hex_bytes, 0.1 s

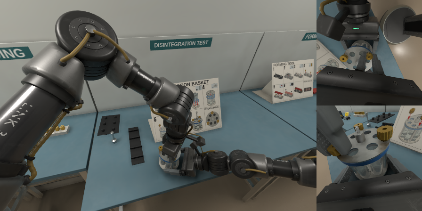R 53 567 338, -88 39 28, 30 0 95, 95. L 61 485 301, 0 100 0, -50 0 -86, 18. Base. Camera 584, 0 59 80, 100 0 0

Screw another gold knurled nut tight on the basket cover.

8008008008008008003918008008008008008A9FFF800800800
